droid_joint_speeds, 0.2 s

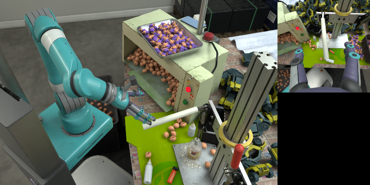R joints 109 -16 128 38 70 -24, 129 -312 1147, 59 -52 -61, -66 -75 0, 104, tips 0 -61 124, 10 57 126, -10 58 125. Torso joints 540. Camera -274 -609 1710, 55 44 -71, 60 -80 -3

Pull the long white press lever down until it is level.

[0.04, -0.03, -0.07, -0.09, 0.11, 0.04, 0.00, 0.000, 0.000, 0.000, 0.000, 0.000, 0.000, 0.000, 0.000, 0.000, 0.000]
